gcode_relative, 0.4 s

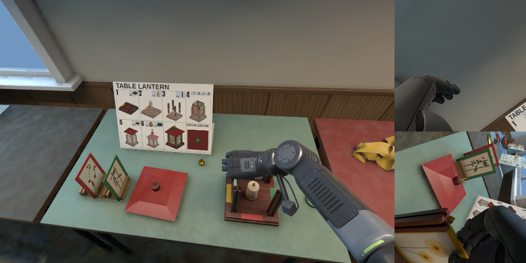R 416 -461 180, 46 -9 -88, 14 99 -2, 3, tips 17 41 123, 22 59 125, 5 57 122, -12 65 122, -28 67 109. L 549 63 585, 47 -17 -87, -81 30 -50, 96, tips 15 12 123, 21 -106 124, 4 -106 125, -13 -107 122, -28 -104 102. Base. Camera 101 -330 750, 66 -4 -75, -13 -99 -6

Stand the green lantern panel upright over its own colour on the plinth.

T1 G91 G1 X7.8 Y34.1 Z44.5 A0.1 B-0.2 C-0.2 S9.8
T1 M100 (thumb) -1.6 -5.7 0.5
T1 M100 (middle) 0.0 0.8 1.4
T1 M100 (ring) 0.0 -2.9 0.0
T1 M100 (little) 0.0 -3.0 0.0
